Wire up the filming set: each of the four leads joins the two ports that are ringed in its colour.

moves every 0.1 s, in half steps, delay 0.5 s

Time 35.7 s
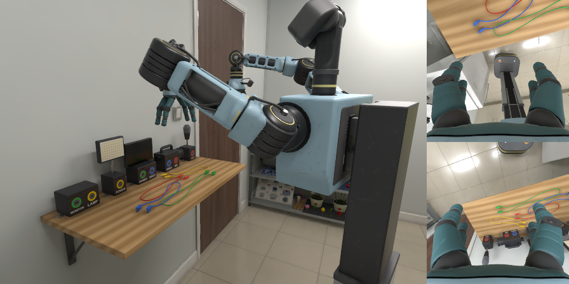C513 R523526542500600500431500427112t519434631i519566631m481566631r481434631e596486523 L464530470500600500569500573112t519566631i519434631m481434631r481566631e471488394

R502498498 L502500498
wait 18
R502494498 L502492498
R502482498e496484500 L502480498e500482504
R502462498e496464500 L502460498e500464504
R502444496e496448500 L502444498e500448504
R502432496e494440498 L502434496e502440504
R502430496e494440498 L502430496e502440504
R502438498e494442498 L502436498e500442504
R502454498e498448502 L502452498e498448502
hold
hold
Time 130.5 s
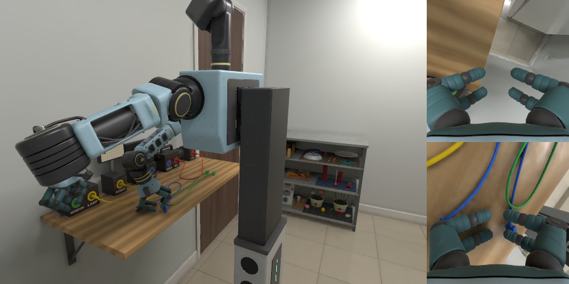C513 R446616471531594516594467510015t519485609i519515609m481517610r481484609e467535522 L388592422500600500484500401034t519525609i519475610m481475610r481525610e427529357

hold
Rm500503503
Rm500504504
Rm500505505
Rm500506506
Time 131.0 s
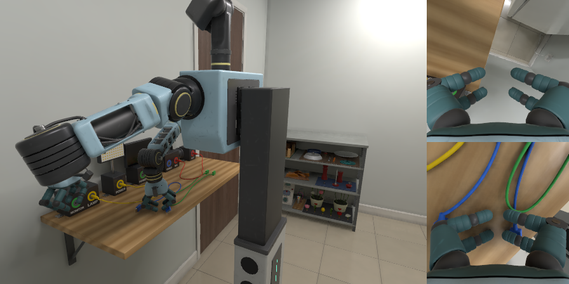C513 R447618471504599513599494514014t519485609i519515609m481513606r481486609e468533530 L388591422500600500484500401034t519525609i519475610m481475610r481525610e427529357

Rm500507506
R504504502m500507507
Rm500508507
R504504502t500494500i500506500m500514506r500494500
R504496502t500490500i500510500m500521506r500490500
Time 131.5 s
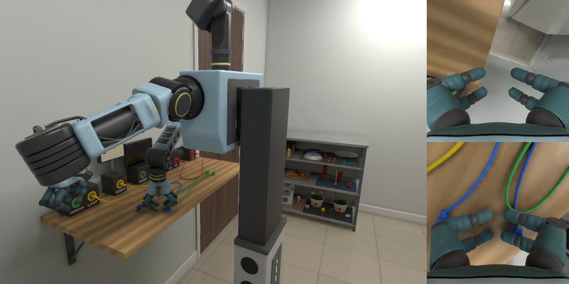C513 R447618470499599511599499515014t519485609i519515609m481512606r481485609e469532531 L388592422500600500484500401034t519525609i519475610m481475610r481525610e427529357

R506488502m500523505
R510472502498500502500m500520504
R514458502496500502500m500510500
R524452502490500500500m500500498
R532454504484500500500m500497497
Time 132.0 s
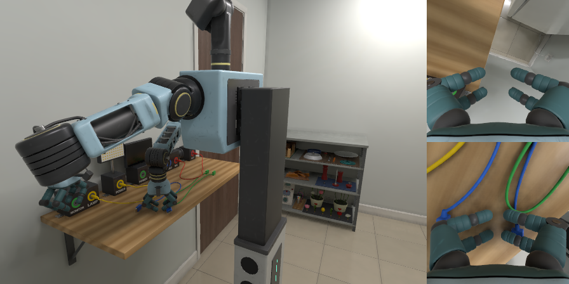C513 R447618470499599511599499515018t519483609i519517609m481515608r481483609e469532531 L388592422500600500484500401034t519525609i519475610m481475610r481525610e427529357

R534462502484500498500m500497497
R530470502486500498500m500498498
hold
R512490500
R506496500498500500500
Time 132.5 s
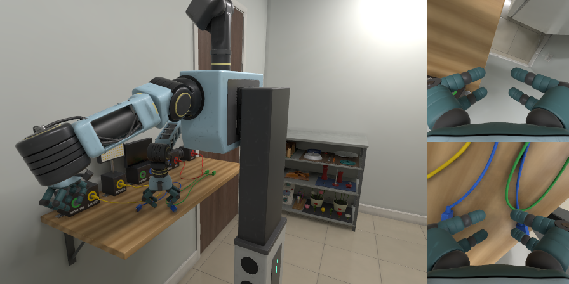C513 R449612471499600508599500515033t519476609i519525609m481528612r481475609e470529536 L388591422500600500484500401034t519525609i519475610m481475610r481525610e427529357

hold
hold
hold
R504502500504494500500t500502499i500497499m500497499r500503499
R506504498510486502500t500508496i500487494m500487494r500512494
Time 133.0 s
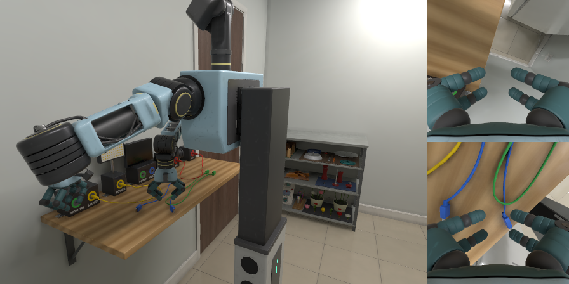C513 R453607471499600501599500515033t519475609i519525609m481525609r481475609e471528541 L388591422500600500484500401034t519525609i519475610m481475610r481525610e427529357

R510508496518474504500t500503499i500495498m500495498r500505498
R512510494526466506500t500509495i500487492m500487492r500513492
R514512496530460508500t500499502i500504503m500503503r500497503
R516512496532458512500m500504503r500496503
R516516496528462512500i500507505
R514522496524468510500t500498501
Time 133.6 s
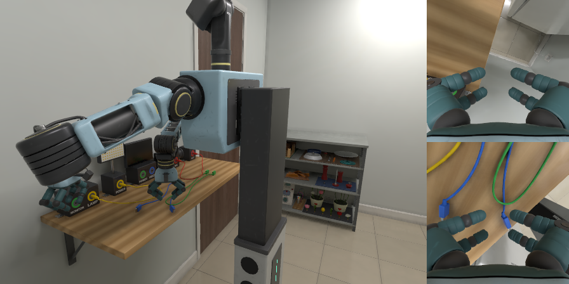C513 R453607471499600503598500519024t519480607i519519607m481519607r481481607e470528539 L388591422500600499484499401034t519525609i519475610m481475610r481525610e427529357

R510530498516478508500
R506536498
R504532500e506528490
R502524500e510530500
Re510526504
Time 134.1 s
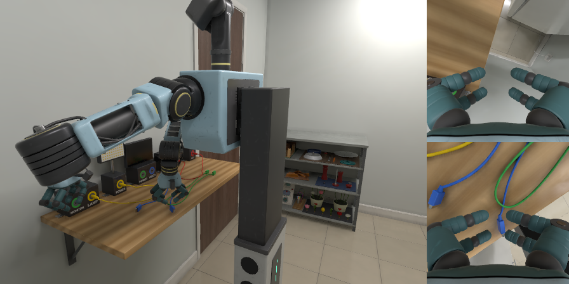C513 R456610470490597521590500543025t519480609i519520609m481520608r481480608e465527528 L388592422500600499484499401034t519525609i519475610m481475610r481525610e427529357

R502508502
R504504502500500500500
hold
hold
R502498500
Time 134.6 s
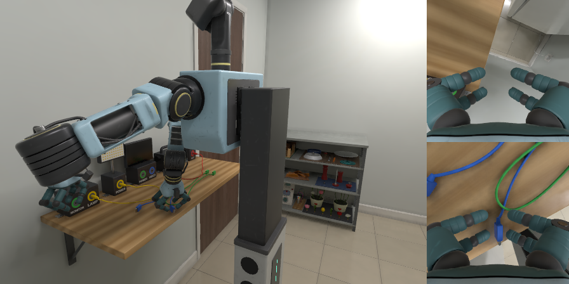C513 R456616470485596525587500550026t519479609i519521609m481521609r481479609e466531525 L388592422500600499484500401034t519525609i519475610m481475610r481525610e427530357

Rt500505500i500495500m500495500r500505500
hold
Rt500505500i500495500
Rt500505500i500495500m500495500r500505500
Rt500505500i500495500m500495500r500505500
Rt500501499i500498499m500498499r500502499
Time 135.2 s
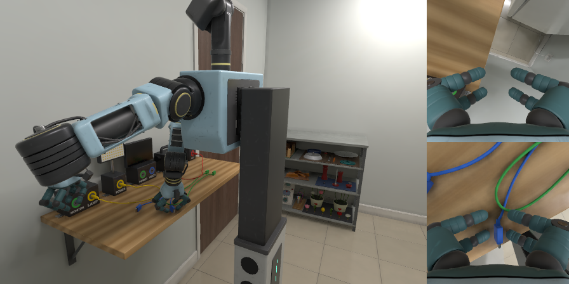C513 R456617470485596525587500550025t519480609i519520609m481520609r481480609e467532525 L388592422500600499484500401034t519525609i519475610m481475610r481525610e427530357

Rt500502500i500498500m500498500r500502500
Rt500502499i500497499m500498499r500502499
Rt500504498i500494497m500495497r500506497
Rt500505497i500493495m500493495r500508495
Rt500499501i500501501m500500501r500500501
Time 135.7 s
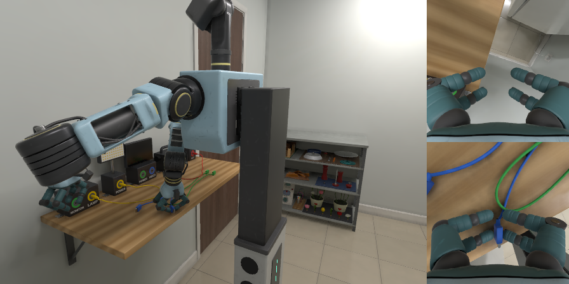C513 R456617470485596525587500550010t519487609i519513609m481513609r481487609e467532525 L388591422500600499484500401034t519525609i519475610m481475610r481525610e427530357

hold
Rm500501503r500499502
hold
R502500500500502500500
R494500496498512500500m500499500
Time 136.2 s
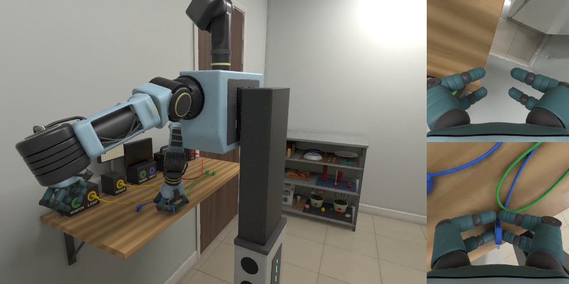C513 R456617470485596525587500550000t519491607i519508606m481511607r481489608e467532525 L388591422500600499484500401034t519525609i519475610m481475610r481525610e427530357

R484500490496528498500
R468500480494550498500r500501499
R454500471492568498500
R446500467490580498500m500499499
R444500467490582500500
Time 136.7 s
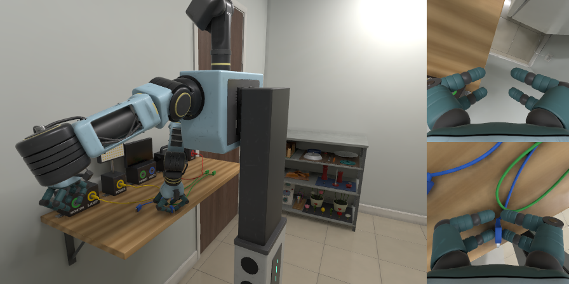C513 R456617470486596525587500548007t519488609i519512609m481513610r481488610e467532525 L388591422500600499484500401034t519525609i519475610m481475610r481525610e427530357

R452502471490574500500r500501499
R462500478492558500500m500499499
R478500486496538502500
Rm500499499
Rr500501499
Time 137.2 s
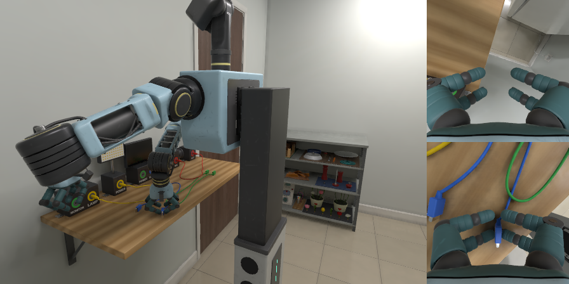C513 R447617464498597524600500508008t519488609i519512609m481512610r481488610e467537521 L388592422500600499484500401034t519525609i519475610m481475610r481525610e427530357

Rm500499499
hold
hold
Rt500497500i500503500m500503499r500497499
hold
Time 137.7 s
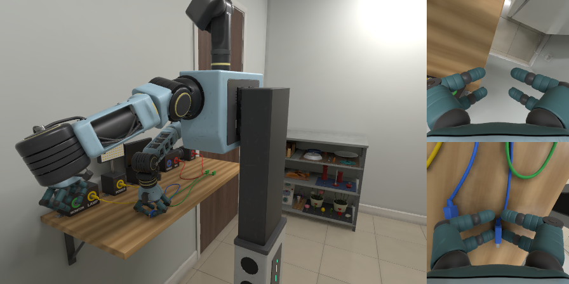C513 R442617461504598521598500481008t519488609i519512609m481512609r481488609e468539517 L388591422500600499484500401034t519525609i519475610m481475610r481525610e427530357

Ri500503500m500504499r500496499
Rm500502500r500498500
R502496500r500499501
R502490500m500500501
R502482500498500498500
R500472502496502494500
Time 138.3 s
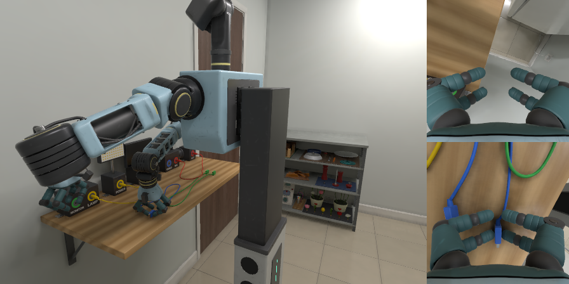C513 R442617461504598521598500481012t519486609i519514609m481514608r481486608e468539517 L388592422500600499484500401034t519525609i519475610m481475610r481525610e427530357

R500472506492504486500
R498480510488508476500
R496492514484510468500
R494500514480510462500
R494502514480508462500
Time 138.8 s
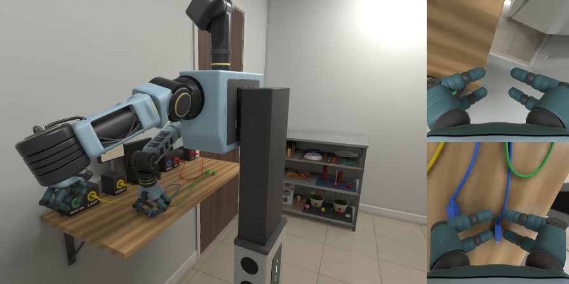C513 R442615461505598520598499481014t519485609i519515609m481515609r481484609e468538518 L388592422500600500484500401034t519525609i519475610m481475610r481525610e427530357

R496502512482508468500
R498502508486506478500
hold
hold
R504500502500500498500
